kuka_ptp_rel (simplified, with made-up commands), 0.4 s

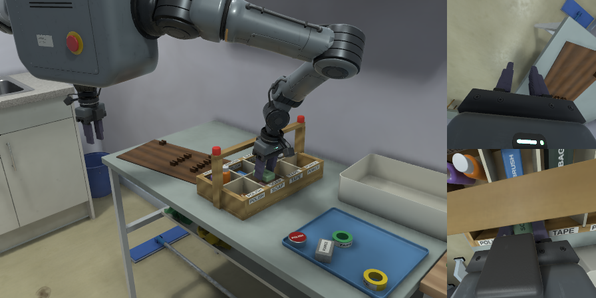R joints 58 65 -97 108 -48 -17 53, 362 -292 88, 7 20 -98, 94 -33 0, 41. L joints 78 71 -122 134 -59 -31 54, 234 310 147, -1 0 -100, 100 -2 -1, 34. Torso joints 564. Base. Camera -674 -751 666, 79 46 -40, 49 -87 -3

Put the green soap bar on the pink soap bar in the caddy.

R: PTP_REL {A1 -2.95, A2 -2.96, A3 -0.84, A4 -4.78, A5 3.49, A6 -0.50, A7 -2.57}
R: GRIP(50.9)
L: PTP_REL {A1 -0.03, A2 -0.06, A3 -0.01, A4 0.00, A5 0.03, A6 -0.02, A7 0.04}
